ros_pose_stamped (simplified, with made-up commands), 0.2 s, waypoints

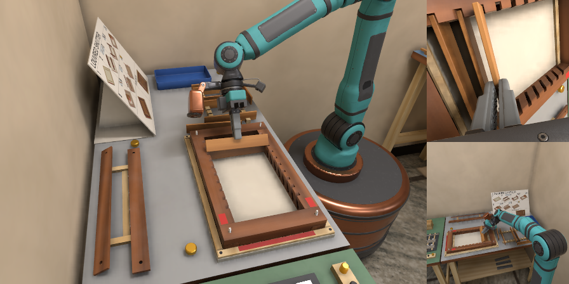R 607 283 76, -2 65 -76, -6 76 65, 5. Camera 794 966 607, -13 -77 -62, -99 16 2
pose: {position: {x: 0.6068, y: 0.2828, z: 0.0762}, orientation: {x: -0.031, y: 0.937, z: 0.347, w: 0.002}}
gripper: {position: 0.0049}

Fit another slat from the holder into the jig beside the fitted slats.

pose: {position: {x: 0.6058, y: 0.2850, z: 0.0737}, orientation: {x: -0.037, y: 0.938, z: 0.345, w: -0.002}}
gripper: {position: 0.0000}
